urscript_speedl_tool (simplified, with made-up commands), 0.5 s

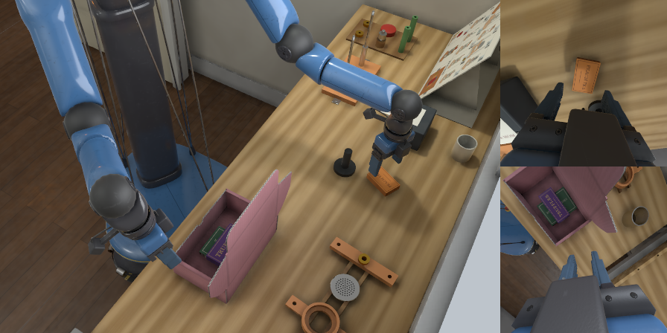R -159 911 489, 30 95 2, 54 -16 -83, 30. L 375 1072 855, 0 100 0, -85 0 -53, 74. Base. Camera 1146, 0 79 62, 100 -1 0

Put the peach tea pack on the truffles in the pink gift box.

right: speedl(in_tool([0.000, 0.000, 0.000, 0.00, 0.00, 0.00]), a=5)
right: rq_move(174)
left: speedl(in_tool([0.020, 0.003, 0.056, 0.00, 0.00, 0.02]), a=5)
left: rq_move(53)
set_base([0.000, 0.000, 0.000])
